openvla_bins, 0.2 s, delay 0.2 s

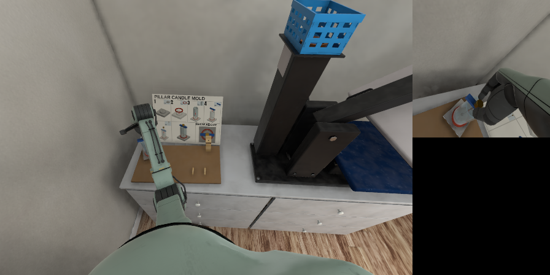R -335 -9 863, 0 66 75, -59 -61 53, 13, tips 19 34 149, 22 78 150, 9 54 83, -14 50 74. Base. Camera 814, 0 -66 -75

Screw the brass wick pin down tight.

128 128 128 128 128 128 2 124 132 128 132 123 128 128 128 128 128 128 128 128 128 128
